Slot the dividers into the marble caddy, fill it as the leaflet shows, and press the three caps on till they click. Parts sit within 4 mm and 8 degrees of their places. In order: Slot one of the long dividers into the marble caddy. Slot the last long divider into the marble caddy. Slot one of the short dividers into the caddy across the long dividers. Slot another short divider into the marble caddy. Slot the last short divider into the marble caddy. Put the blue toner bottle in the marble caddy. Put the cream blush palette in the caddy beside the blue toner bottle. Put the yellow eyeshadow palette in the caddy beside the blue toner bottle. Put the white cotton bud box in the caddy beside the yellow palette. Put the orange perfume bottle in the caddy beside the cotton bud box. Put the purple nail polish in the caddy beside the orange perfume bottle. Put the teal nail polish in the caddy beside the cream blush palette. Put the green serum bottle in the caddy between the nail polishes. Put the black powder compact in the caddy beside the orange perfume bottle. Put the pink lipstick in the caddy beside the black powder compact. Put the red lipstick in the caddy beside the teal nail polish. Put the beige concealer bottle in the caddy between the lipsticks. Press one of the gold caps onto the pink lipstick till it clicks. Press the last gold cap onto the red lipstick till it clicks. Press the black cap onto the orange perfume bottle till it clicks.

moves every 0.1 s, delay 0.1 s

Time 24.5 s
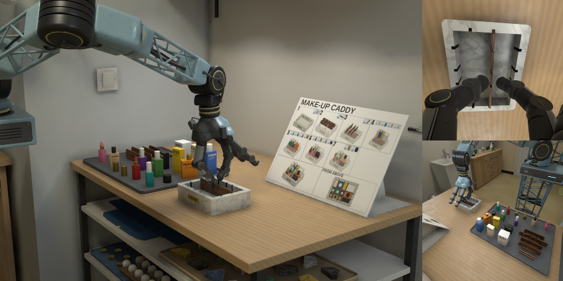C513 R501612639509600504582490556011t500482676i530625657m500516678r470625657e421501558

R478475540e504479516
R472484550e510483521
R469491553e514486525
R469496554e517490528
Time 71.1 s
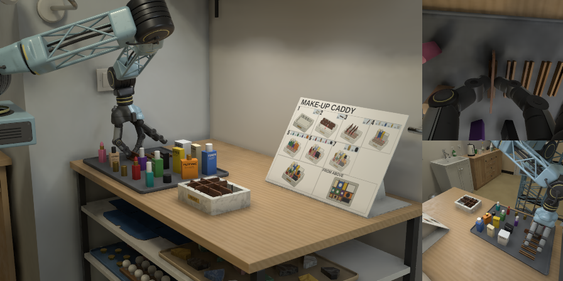C513 R427627753509599506582490556002t500486676i530625657m500511679r470625657e457506652

Rt500507496i500497503m500488494r500496503
Rt500511494i500493506m500482490r500493506
Ri500491508m500481490r500493506
Rt500512495i500492507r500492506
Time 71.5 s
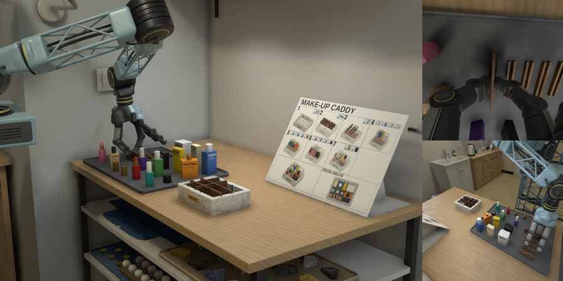C513 R427627753509599506582490556000t500488675i530621661m500509678r470620661e457506652

R500494500t500511495i500492506r500492506
R500487500i500492506r500492506
R500477498500499500500i500494504r500492505e496487492
R502468496500497500500i500495504r500492505e495483485
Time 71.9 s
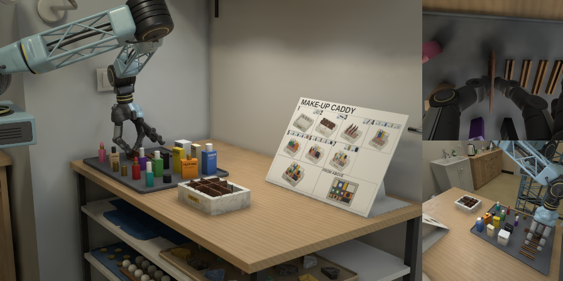C513 R427623753509599506582490556000t500488675i530611668m500509677r470611668e456503650

R509463486500494501500i500497502r500492505e494480471
R516464473500491501500i500498501r500492504e493480456
R524471461500488500500e493485444
R529481454500486500500e492493438
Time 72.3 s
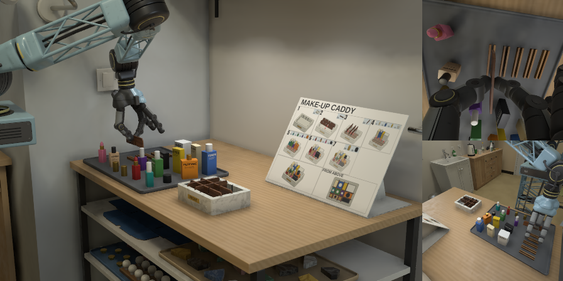C513 R433607742508599507574489566000t500488675i530603673m500509677r470600674e453494633

R531489450500484501500i500504497r500495502e490499436
R533493448500482501500e488504436
R533495448499481500500e487508437
R533497447499481500500e485511440
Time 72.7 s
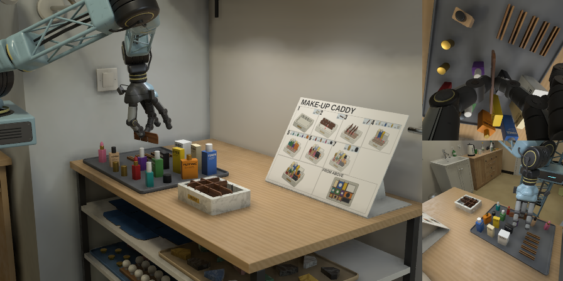C513 R445603723506599509557489582000t500488675i530602674m500509677r470596676e448496604

R533496448500480500500e482512443
R533496448500479500500e480512446
R533496448499478500500e479513450
R533496448499478499500e478513455
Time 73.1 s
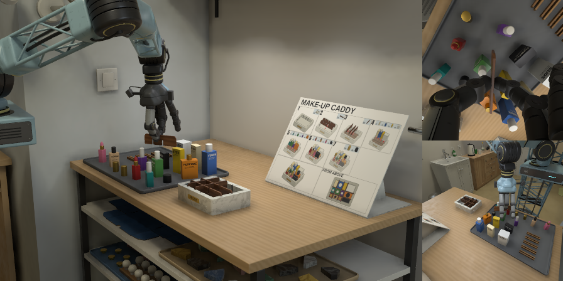C513 R459601700502599511529489595000t500488675i530601674m500509677r470595676e439502580

R533496448500478500500e478514459
R533496448500478500500e479515463
R533496448499479499500e480515467
R533496449499480499500e482515472
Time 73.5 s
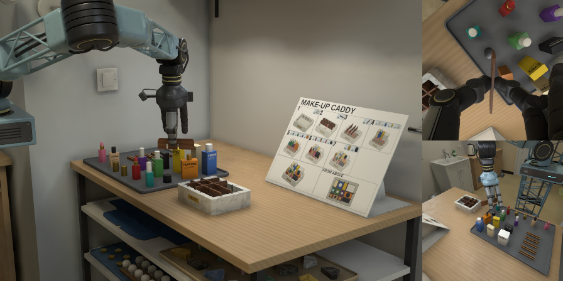C513 R474599676499599511496489599000t500488675i530601674m500509677r470595676e429509562

R533496449499480500500e483512476
R534496448499481500500e485511480
R533498448500482499500e487512483
R533501449500484499500e489513485
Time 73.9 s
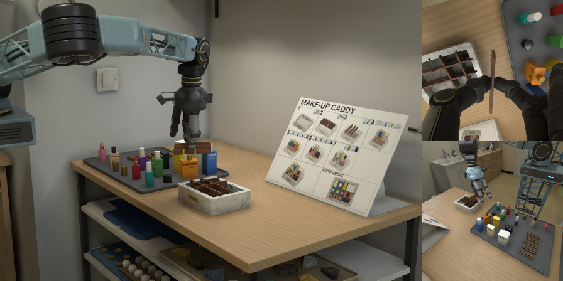C513 R488598653496599510467489594000t500488675i530601674m500509677r470595676e422515552

R531508453499486499500e494515490
R527517459499488499500e497516493
R519524471499491499500e500516496
R511528484499494499500e502516498
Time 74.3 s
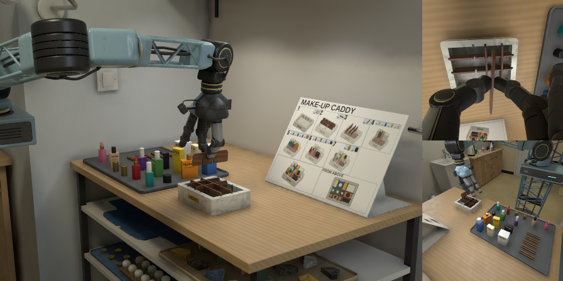C513 R500603633494599510448488585000t500488675i530601674m500509677r470595676e419523548

R505526495499496499500e503512500
R502519499e503508501
R500510500e501504500
R500504501e501503500
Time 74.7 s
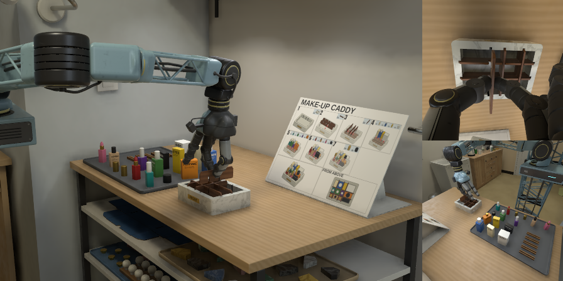C513 R502613630494599509444489582000t500488675i530601674m500509677r470595676e420527548

hold
hold
hold
R500501499501500499500
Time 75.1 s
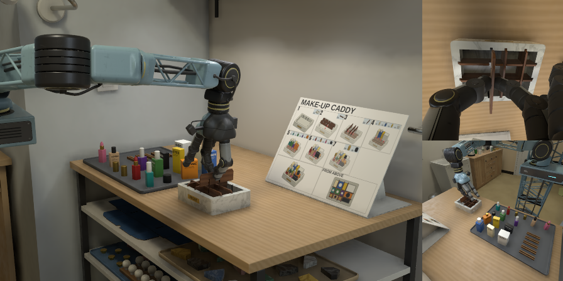C513 R502613631494599509444490582000t500488675i530601674m500509677r470595676e421528548

R501504498503500499500
R500505498506500499500
R500506498507500499500
R500504497507500499500
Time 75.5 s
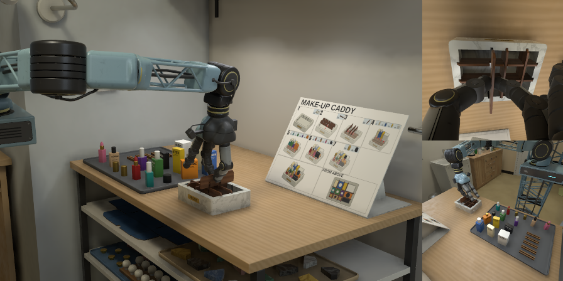C513 R502615630496599516444485581000t500488675i530601674m500509677r470595676e417532545

R500503498507500499500
R500502498505499499500
R500502498502498499500
R501501499500498500500
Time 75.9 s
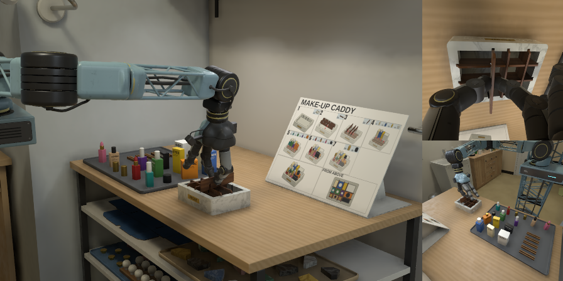C513 R502616629497597523442480579000t500488675i530601674m500509677r470595676e414536542

R501501499499498500500
R501502501496499501500
R500503503494500503500e514494512
R500502504494501504500
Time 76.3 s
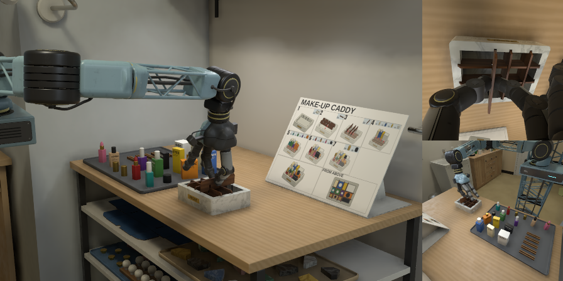C513 R503617629494598518442482579000t500488675i530601674m500509677r470595676e418534544

R500501502496502503500
R500500500498502502500
R500501499499502501500
R501501499499503500500
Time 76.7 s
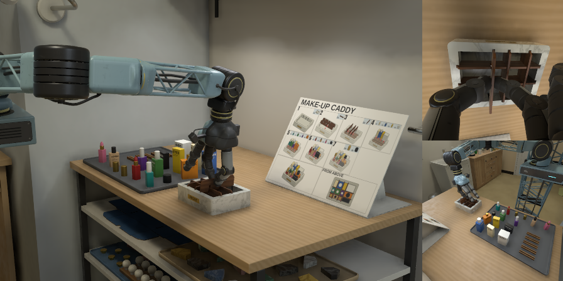C513 R503618630491599514445483582000t500488675i530601674m500509677r470595676e420533547

R500500500498503499500
R499500501496501498500
R499501503495499497500
R499502504495498497500
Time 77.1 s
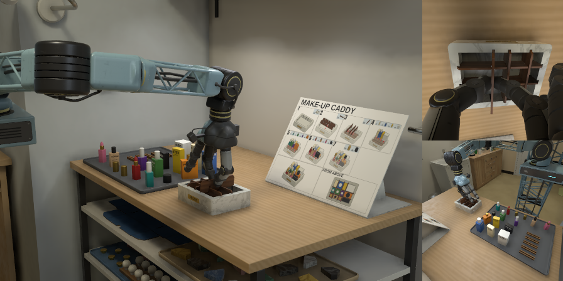C513 R503618630494599510446489583000t500488675i530601674m500509677r470595676e421530548

R498502503495499498500e503495504
R499501501497499499500
hold
R500499500
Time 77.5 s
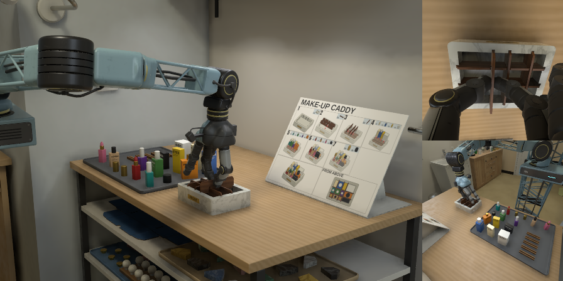C513 R502618631496600505444494583000t500488675i530601674m500509677r470595676e422529549

hold
R500501500
R500505500
R499508500
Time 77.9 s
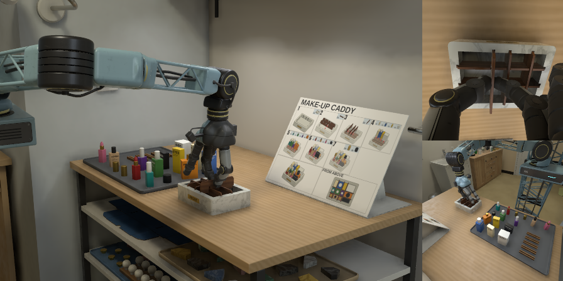C513 R502619631496600505444494583000t500488675i530601674m500509677r470595676e422529549

R500508500
R500505500
hold
hold
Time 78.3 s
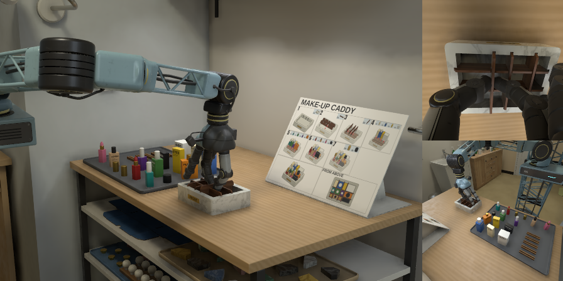C513 R502622631496600505444493583000t500488675i530601674m500509677r470595676e422530549

hold
Rt500506498i500503498m500490496
Rt500501500i500501500m500499500
Rt500499500m500501500
hold
Rt500499499m500500499
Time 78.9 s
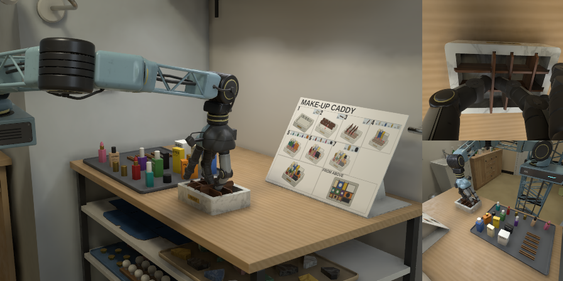C513 R502622631496600505444494583002t500486676i530601674m500512678r470595676e422530549

Rt500499499i500501499m500501499r500502499
Rt500498500i500504498m500502500r500505497
Rt500498500i500503498m500502500
Ri500505497r500505497
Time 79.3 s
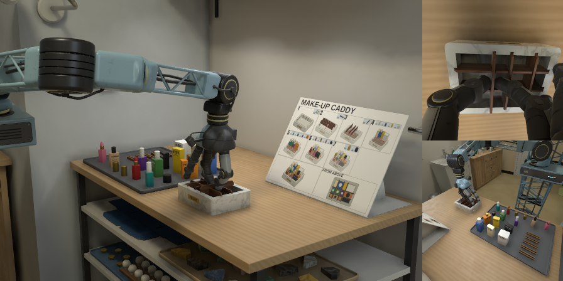C513 R502622631496600505444494583004t500485675i530604673m500513678r470598674e422530549

Ri500507496r500509496
hold
hold
R500493501t500496500i500504497m500504500r500505497
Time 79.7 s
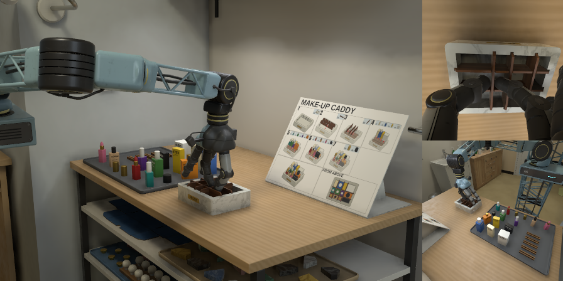C513 R502622631496600505444494583006t500484675i530610669m500513678r470607670e422530549

R500485503t500492500i500507495m500508500r500510493e499493500
R499479512t500489500i500506496m500511500r500513491e503492504
R498479524t500490501i500511491m500511501r500512491e509491510
R498481538500499500500i500509492r500508493e516489518
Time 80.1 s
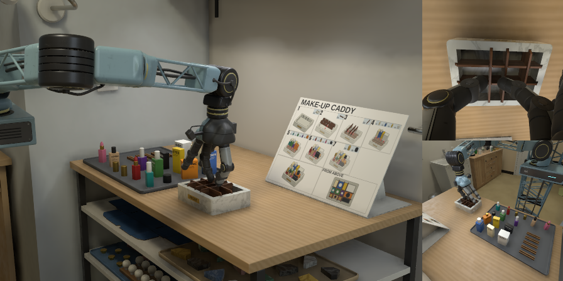C513 R502615634496600505444493583022t500476675i530615666m500522678r470618663e424526551

R497483549500498500500m500504500e522489525
R497486555500498500500t500498500i500505495r500502498e526491531
R497487558500498500500r500505496e527493534
R497488560500498500500r500505496e527495536
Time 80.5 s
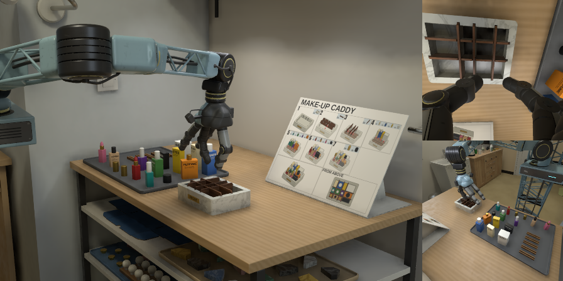C513 R501608656496600505442494581032t500472676i530623658m500527678r470620661e435522564

R497488560500498500500r500504496e527495539
R497489559500498500500e525495540
R496490558500498499500e523496540
R496492555500498499500r500504496e521497540
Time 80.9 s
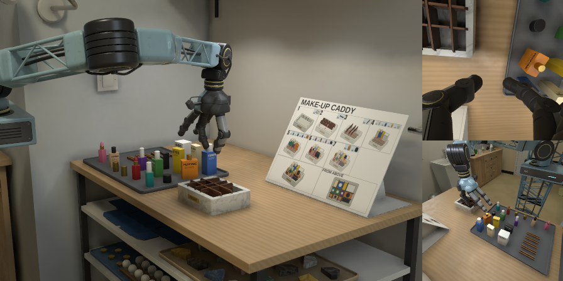C513 R500603682496600504440494580033t500471676i530624657m500527678r470622660e446520582

R497494550r500503497e518498538
R498498542501499500500e514501531
R498501533501499500500e511503525
R499506521
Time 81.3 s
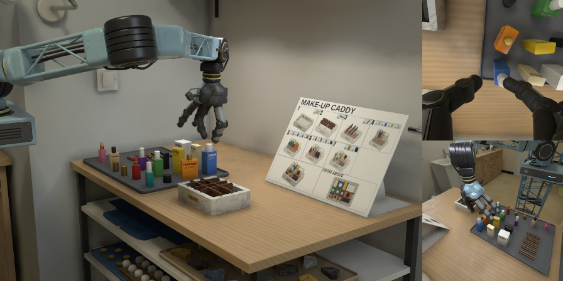C513 R499601702496600504438495579033t500471676i530624657m500527678r470620661e453520596

R500509511r500503497
R500506504
hold
Rr500503497
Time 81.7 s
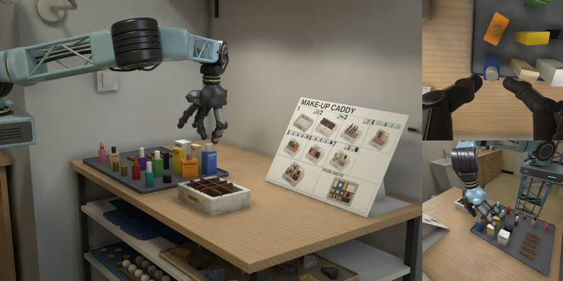C513 R499604707496600504438494578033t500471676i530624657m500527678r470619662e454521599

hold
Rr500503497
R499503499500499500500r500507494
R499506499500497500500
R500507499
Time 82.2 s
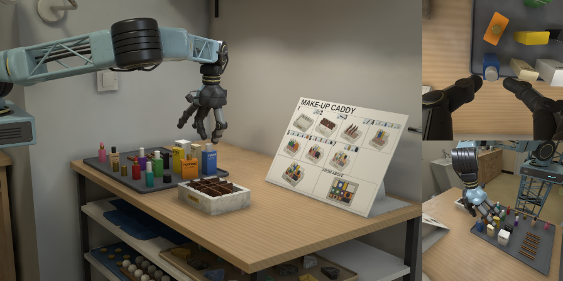C513 R499605707496600504437494577033t500471676i530624657m500527678r470621660e454521599

R500508500
R500510500
R500512500e502510500
R500510500
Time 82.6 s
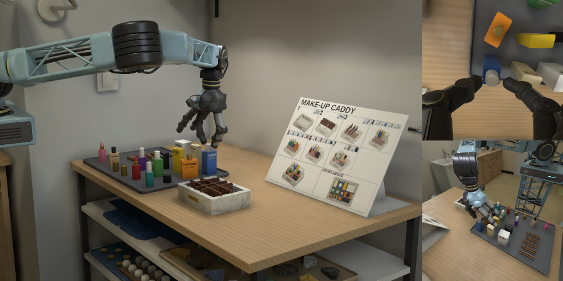C513 R499609706496600504436494577033t500471676i530624657m500527678r470625657e455524599

R500506500
hold
R500501500
hold
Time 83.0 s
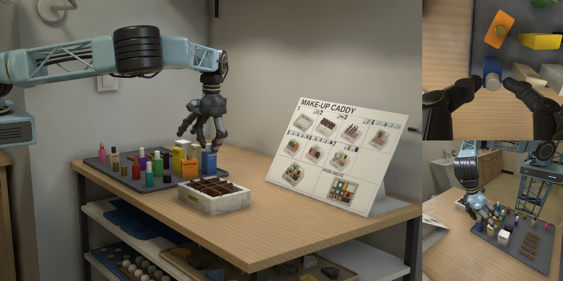C513 R499611706496600504436494577033t500471676i530624657m500527678r470625657e455525599

hold
Rt500502500m500499500
Rt500505500m500496500
hold
Rt500505500m500496500
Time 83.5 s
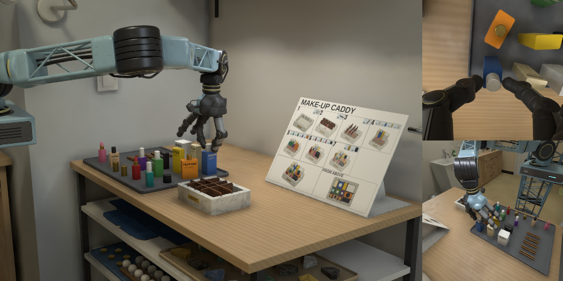C513 R499611706496600504436494577026t500475676i530624657m500524678r470625657e455525599

Rt500505500m500496500
Rt500505500m500496500
Rt500505500m500496500
Rt500502499i500500501m500496499
Rt500506497i500497503m500489496r500497503
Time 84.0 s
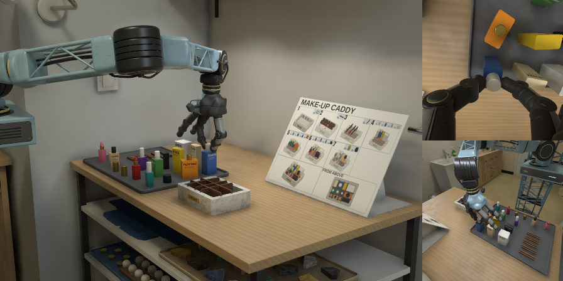C513 R499611706496600504436494577020t500479676i530624657m500522678r470625657e455525599

Rt500510496i500493506m500482493r500493506
Rt500512495i500493506m500481492r500491508
Ri500492506r500492507
Rt500512495i500492506m500482493r500492506
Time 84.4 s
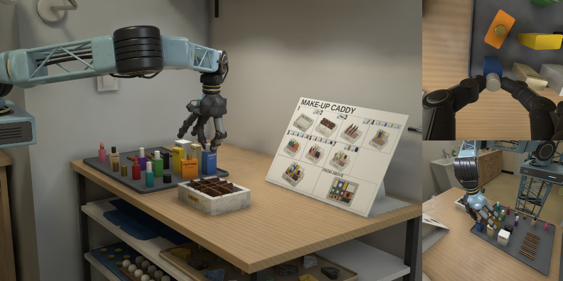C513 R499611706496600504436494577018t500479675i530618663m500520677r470617664e455525599

Rt500512496i500492506r500492506
Ri500492505r500494504
R500498500i500492505r500494504
R500491500i500492505r500497502
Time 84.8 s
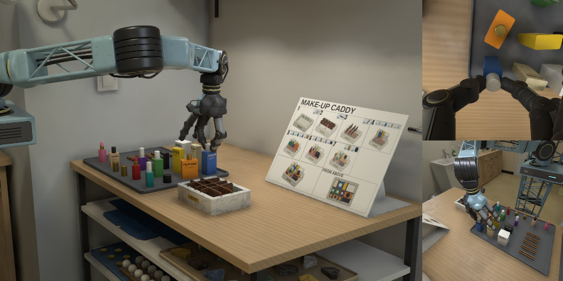C513 R499611706496600504436494577018t500479675i530609669m500520677r470609669e455525599

R499483500i500492505r500497502
R499473496i500492505e496487496
R501466488500501500500e493484490
R503466472500502500500e487482478
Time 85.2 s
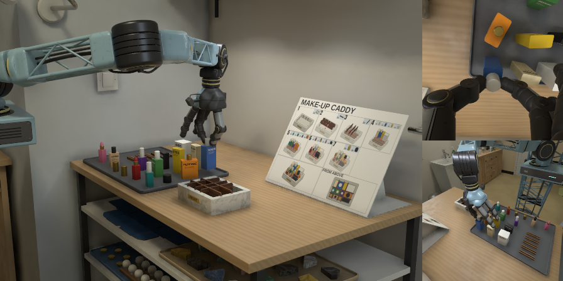C513 R499603705497600504436494577018t500479676i530600674m500520677r470606671e453519596

R504471457500502500500e482483468
R505479446500503501500e478489460
R505488440500503501500e476495457
R506494438500503500500e475498458
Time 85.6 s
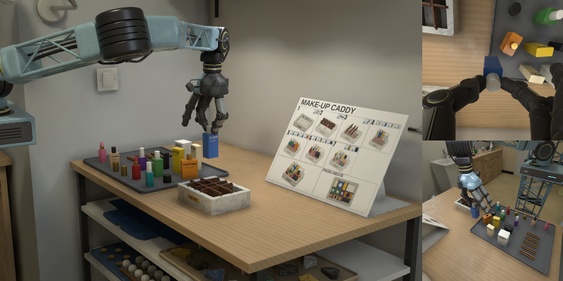C513 R501592686497600505439494579018t500479676i530598676m500520677r470606672e443514580

R506497438499503500500e474499460
R506500442499503501500e476502465
R505502447e478503470
R504505456500502500500e481502476
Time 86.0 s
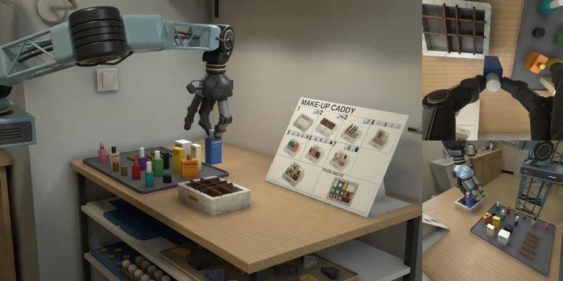C513 R503591659497600505443494582018t500479676i530598676m500520677r470606672e432515563

R503508467e486502483
R502510480e493505490
R501511491e498506496
R500507497e500503499
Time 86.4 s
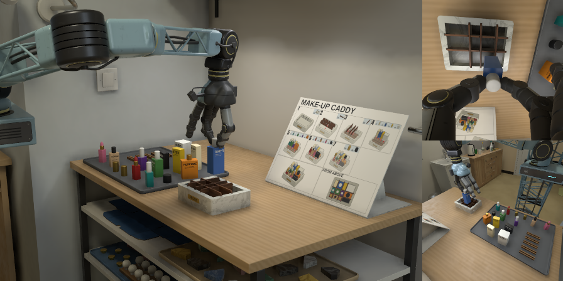C513 R504595646497600505444494582018t500479676i530598676m500520677r470606672e428517558

R500502500499500500500e501501501
hold
hold
hold
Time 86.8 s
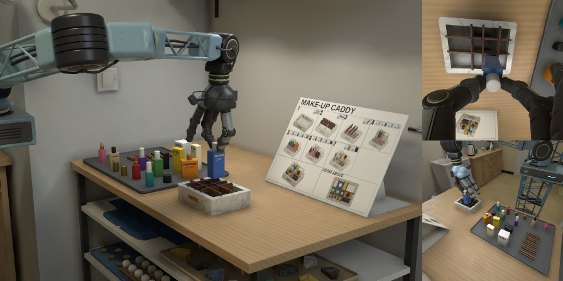C513 R504596646497600504444494582018t500479676i530598676m500520677r470606672e428518558

R500500500
R501502500500499500500
R501504500
R500504500
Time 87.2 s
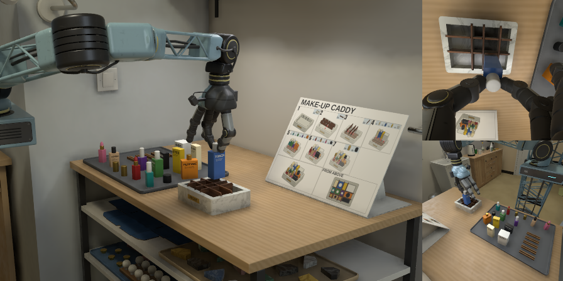C513 R504597646497600504443494582018t500479676i530598676m500520677r470606672e429518558

R500504500
R500505500
R500505500
R499504500
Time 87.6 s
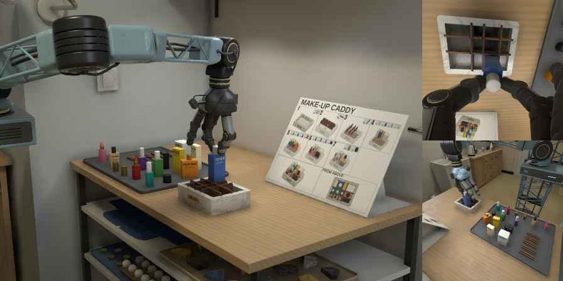C513 R504599646497600504443494582018t500479676i530598676m500520677r470606672e429519558

R499504500
R500505500
R500505500
R500504500
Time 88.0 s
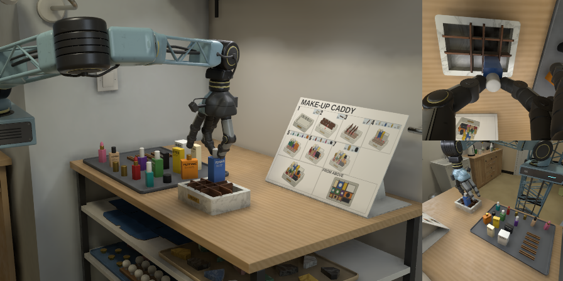C513 R504602646497600504443494582018t500479676i530598676m500520677r470606672e429520558

R500504500
R500505500
R500505500e500506498
R500504500
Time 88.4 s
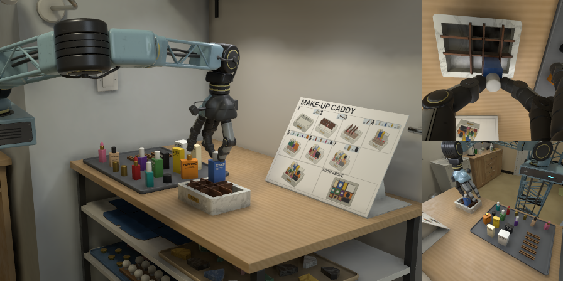C513 R504604646497600504443494582018t500479676i530598676m500520677r470606672e429521558

R500504500
R500504500
R500505500
R500505500
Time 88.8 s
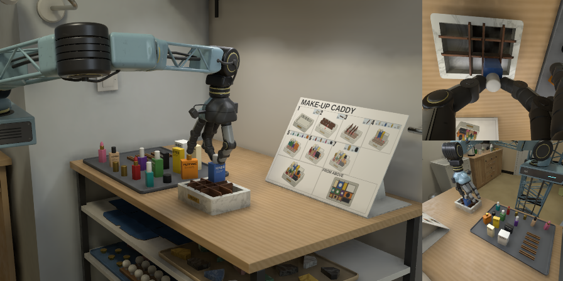C513 R504606646497600504443494582018t500479676i530598676m500520677r470606672e430523558

R500504500
R499504500
hold
hold
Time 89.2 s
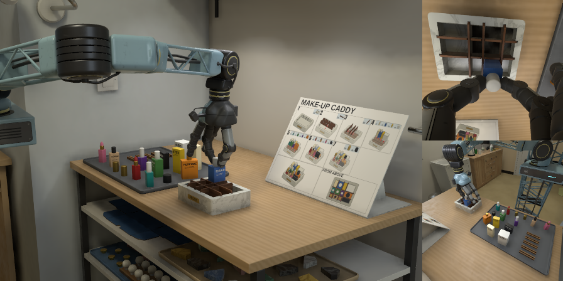C513 R504608646497600504443494582018t500479676i530598676m500521678r470606672e430523558

R500500500
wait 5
Rt500507498m500490497
Rt500501500m500499500
Rt500499500m500501500
hold
Rt500499500
Rt500499500m500500499
Rt500496500m500503500
Rt500495500m500504500
Rt500496500
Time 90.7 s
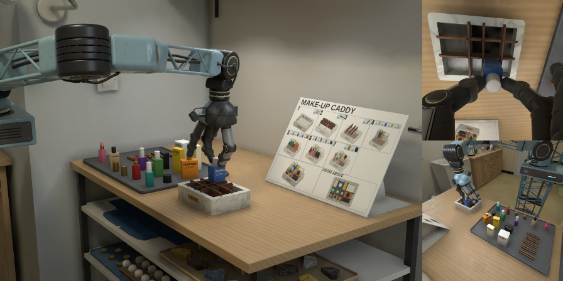C513 R504608646497600504443494582028t500474676i530598676m500525678r470606672e430523558

Ri500512493m500501500r500508494
Ri500519488r500513490
Rt500499500i500519487r500514489
Ri500516488r500512491
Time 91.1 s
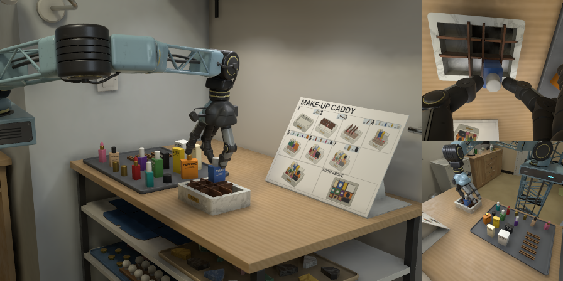C513 R504608646497600504443494582030t500473676i530615665m500526678r470618663e430523558

Ri500510492r500508494
Ri500507494r500505496
R500496500t500496500m500503500
R500488500t500493500i500502498m500507500
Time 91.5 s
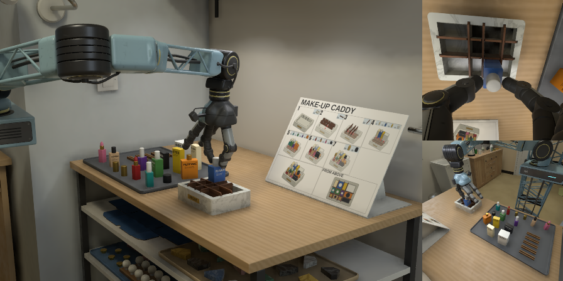C513 R504606646497600504443494582033t500471676i530624658m500527678r470624657e430523558

R499481505t500490500m500510500
R497476514e503488507
R494478528500501502500e510490515
R490485544501502504500e519494525
